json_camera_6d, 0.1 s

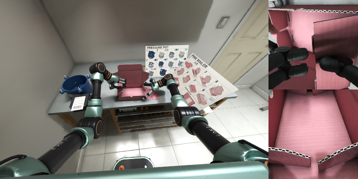R 72 15 776, -84 38 39, -3 -75 66, 126, tips 0 -80 142, 12 78 143, -12 77 145. L -88 -20 697, 54 42 73, -84 32 44, 14, tips 0 17 128, 12 -14 129, -12 -14 129. Base. Head -3 48. Camera 1421, 0 -67 -75
{"right": {"position": [0.072, 0.015, 0.776], "rotation": [-0.545, -0.543, -0.639, -0.032, -0.748, 0.663], "gripper": 0.126, "thumb": [0.000, -0.080, 0.142], "index": [0.012, 0.078, 0.143], "middle": [-0.012, 0.077, 0.145]}, "left": {"position": [-0.088, -0.020, 0.697], "rotation": [0.048, 0.849, -0.527, -0.839, 0.320, 0.440], "gripper": 0.014, "thumb": [0.000, 0.017, 0.128], "index": [0.012, -0.014, 0.129], "middle": [-0.012, -0.014, 0.129]}, "base": [0.000, 0.000, 0.000], "head": [-0.051, 0.839]}

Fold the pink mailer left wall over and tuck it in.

{"right": {"position": [0.071, 0.017, 0.777], "rotation": [-0.548, -0.545, -0.635, -0.031, -0.745, 0.666], "gripper": 0.126, "thumb": [0.000, -0.054, 0.151], "index": [0.012, 0.058, 0.150], "middle": [-0.012, 0.052, 0.152]}, "left": {"position": [-0.075, -0.012, 0.705], "rotation": [0.048, 0.795, -0.605, -0.765, 0.419, 0.489], "gripper": 0.016, "thumb": [0.000, 0.017, 0.130], "index": [0.012, -0.017, 0.131], "middle": [-0.012, -0.016, 0.131]}, "base": [0.000, 0.000, 0.000], "head": [-0.050, 0.839]}
